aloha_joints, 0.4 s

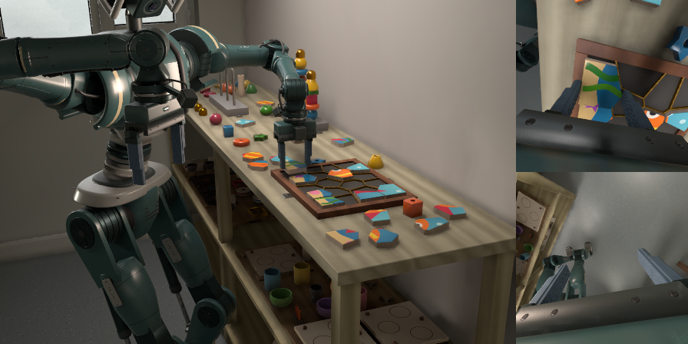R joints -9 109 20 113 -68 92 -152, 357 -394 260, 0 0 -100, 0 -100 0, 110. L joints 74 72 -91 129 -103 81 12, 331 278 53, -1 0 -100, 71 70 -1, 65. Torso joints 431. Base. Camera 962 -1209 597, -42 84 -33, 90 44 -3
[1.299, 1.264, -1.585, 2.254, -1.802, 1.411, 0.216, 0.59, -0.151, 1.906, 0.356, 1.972, -1.190, 1.613, -2.646, 1.00, 0.431, 0.000, 0.000, 0.000]

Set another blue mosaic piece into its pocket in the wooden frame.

[1.290, 1.264, -1.589, 2.248, -1.812, 1.402, 0.212, 0.56, -0.151, 1.906, 0.356, 1.972, -1.190, 1.613, -2.646, 1.00, 0.431, 0.000, 0.000, 0.000]
